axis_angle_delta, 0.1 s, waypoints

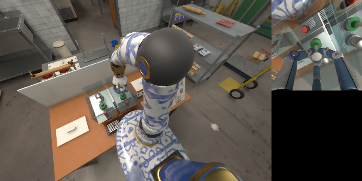R 359 24 328, -3 6 -100, 87 50 0, 10, tips 0 -14 146, 11 6 146, -10 6 146. Base. Camera 1 116 878, 47 -27 -84, -49 -87 0

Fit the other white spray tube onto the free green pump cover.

position: 0.1 0.0 0.0; gripper: 1.1; thumb: 0.0 -0.1 0.0; index: 0.1 0.0 0.0; middle: -0.1 0.1 0.0
base: 0.0 0.1 0.0
